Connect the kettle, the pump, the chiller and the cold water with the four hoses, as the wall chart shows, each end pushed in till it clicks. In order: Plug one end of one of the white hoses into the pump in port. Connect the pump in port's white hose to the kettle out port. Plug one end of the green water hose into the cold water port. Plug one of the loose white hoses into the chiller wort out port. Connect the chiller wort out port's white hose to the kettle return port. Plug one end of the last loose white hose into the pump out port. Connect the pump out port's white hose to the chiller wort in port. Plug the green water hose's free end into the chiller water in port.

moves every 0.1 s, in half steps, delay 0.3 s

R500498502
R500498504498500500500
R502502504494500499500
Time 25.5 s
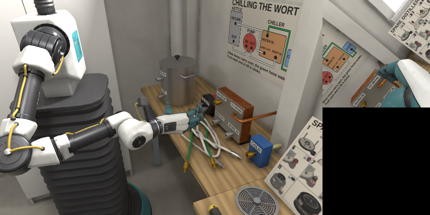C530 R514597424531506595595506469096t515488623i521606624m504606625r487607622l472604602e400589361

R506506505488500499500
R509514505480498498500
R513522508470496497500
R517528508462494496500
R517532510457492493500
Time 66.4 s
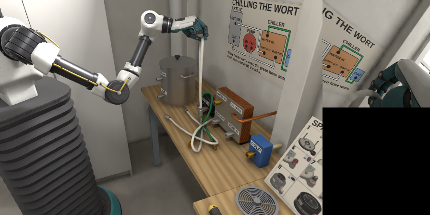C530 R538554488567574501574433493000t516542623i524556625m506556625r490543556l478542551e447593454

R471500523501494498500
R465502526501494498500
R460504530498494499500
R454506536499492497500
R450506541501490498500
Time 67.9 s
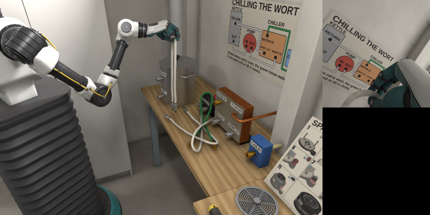C530 R510560514569571514571430507000t516542623i524556625m506556625r490543556l478542551e420606476

R485498510
R488498505500498500500
hold
hold
hold
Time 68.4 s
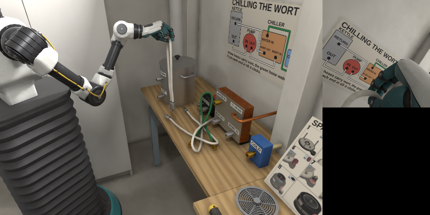C530 R505561518569570516570429509000t516542623i524556625m506556625r490543556l478542551e414606479

R497496501
hold
hold
hold
hold
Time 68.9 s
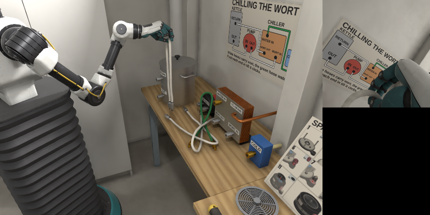C530 R505562518569571516570429509000t516542623i524556625m506556625r490543556l478542551e414606479

hold
hold
hold
hold
hold
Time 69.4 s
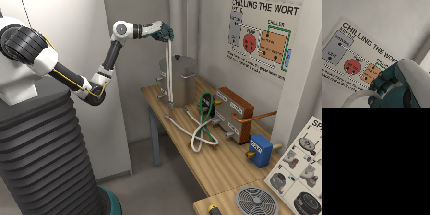C530 R505561518569571516570429509000t516542623i524556625m506556625r490543556l478542551e414606479

hold
hold
hold
hold
hold
